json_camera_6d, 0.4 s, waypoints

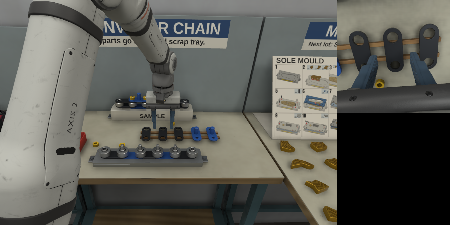R -20 43 742, -2 87 50, -100 0 -3, 50. Camera 457, 2 -87 -50
{"arm": {"position": [-0.020, 0.043, 0.742], "rotation": [0.020, 0.498, -0.867, -1.000, -0.004, -0.025], "gripper": 0.050}}

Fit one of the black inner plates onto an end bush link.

{"arm": {"position": [-0.021, 0.061, 0.753], "rotation": [0.020, 0.500, -0.866, -1.000, -0.008, -0.028], "gripper": 0.050}}
